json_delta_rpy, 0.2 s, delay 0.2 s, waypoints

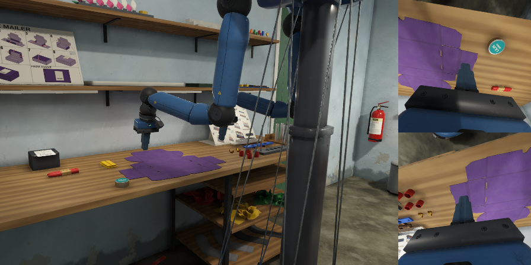R 383 -102 151, 22 -4 -97, 18 98 0, 0. L 458 316 151, 22 -4 -97, 18 98 0, 0. Base. Camera -533 974 424, 70 -69 -17, -70 -71 2

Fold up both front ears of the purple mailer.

{"right": {"position": {"x": 0.4, "y": 0.4, "z": -44.0}, "rotation": {"roll": 0.0, "pitch": 0.7, "yaw": 0.2}}, "left": {"position": {"x": 0.6, "y": -0.5, "z": -44.6}, "rotation": {"roll": -0.3, "pitch": 0.4, "yaw": 0.5}}, "base": {"forward": 0.0, "left": -0.5, "turn_left": 0.0}}
